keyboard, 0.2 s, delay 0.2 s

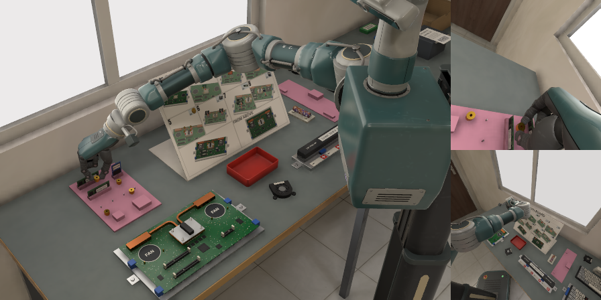R -344 928 1048, -8 100 -1, -95 -8 -31, 4, tips 16 33 124, 16 59 125, 7 44 68, -10 41 60, -22 40 54. Base. Camera 1802, 0 63 78, 100 0 0

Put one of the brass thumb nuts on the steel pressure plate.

> d34 r4 s22 e1 j6 x4 thumb 0 2 -1 index 0 -2 0 middle 0 1 -2 ring 0 0 -2 little 0 1 -1
